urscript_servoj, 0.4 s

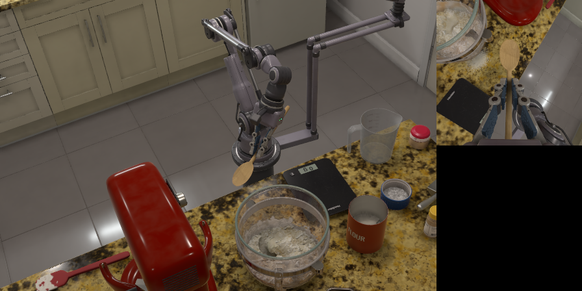R joints -9 -40 78 -24 84 -119, 218 -61 1126, 16 -38 -91, -78 -61 12, 9. Camera 1372 -409 2345, -70 14 -70, 29 95 -9
servoj([-0.1656, -0.6949, 1.3532, -0.4173, 1.4724, -2.0735])
rq_move(232)

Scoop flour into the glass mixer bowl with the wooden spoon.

servoj([-0.3741, -0.4746, 1.2910, -0.2927, 1.5193, -2.1255])
rq_move(255)
